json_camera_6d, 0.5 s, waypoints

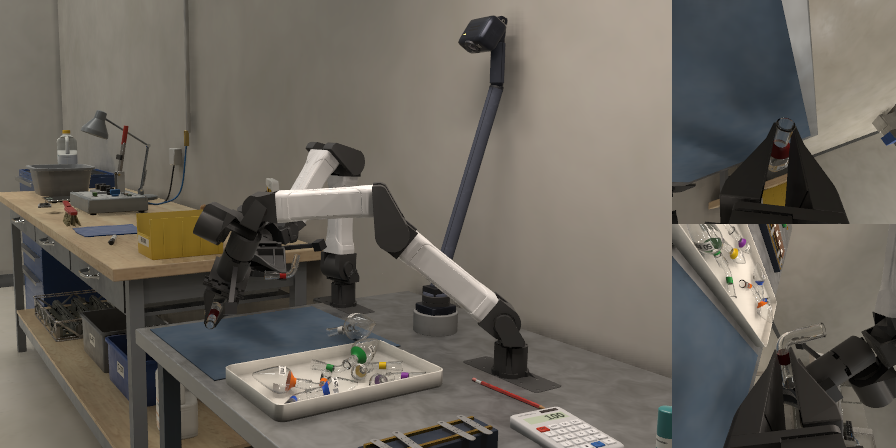R -109 104 1556, 11 35 -93, 4 -94 -35, 13. L -244 188 1478, -38 77 51, -92 -36 -14, 18. Camera 1331, 1 -99 -14
{"right": {"position": [-0.109, 0.104, 1.556], "rotation": [0.993, -0.001, 0.120, 0.042, -0.935, -0.352], "gripper": 0.013}, "left": {"position": [-0.244, 0.188, 1.478], "rotation": [-0.078, 0.525, -0.847, -0.921, -0.364, -0.141], "gripper": 0.018}}

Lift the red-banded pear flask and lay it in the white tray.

{"right": {"position": [-0.111, 0.095, 1.551], "rotation": [0.992, 0.013, 0.128, 0.055, -0.941, -0.335], "gripper": 0.008}, "left": {"position": [-0.213, 0.115, 1.503], "rotation": [0.124, 0.914, -0.385, -0.847, -0.104, -0.521], "gripper": 0.014}}
